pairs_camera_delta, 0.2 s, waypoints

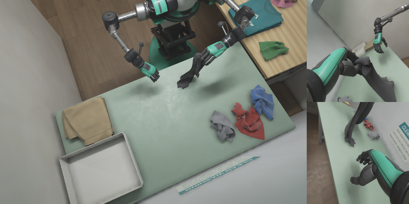R -17 -180 1187, 2 28 96, 93 35 -12, 60, tips 15 9 124, 21 84 126, 4 84 125, -12 85 122, -27 87 109. L 276 -240 1037, -42 50 75, 74 -30 61, 0, tips 17 -48 120, 21 -63 126, 4 -60 125, -12 -54 122, -27 -56 109. Base. Camera 1206, -2 -29 -96

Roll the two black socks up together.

R: position x=+0 y=+0 z=+0 grip=+1 thumb thumb_x=+0 thumb_y=+0 thumb_z=+0 index index_x=+0 index_y=+0 index_z=+0 middle middle_x=+0 middle_y=+0 middle_z=+0 ring ring_x=+0 ring_y=+0 ring_z=+0 little little_x=+0 little_y=-1 little_z=+0 | L: position x=+1 y=-3 z=+4 rotation rx=+0.3 ry=+0.2 rz=-0.1 thumb thumb_x=+1 thumb_y=-20 thumb_z=-12 index index_x=-1 index_y=+22 index_z=-9 middle middle_x=+0 middle_y=+8 middle_z=-4 ring ring_x=+0 ring_y=+0 ring_z=+0 little little_x=+0 little_y=+0 little_z=+0
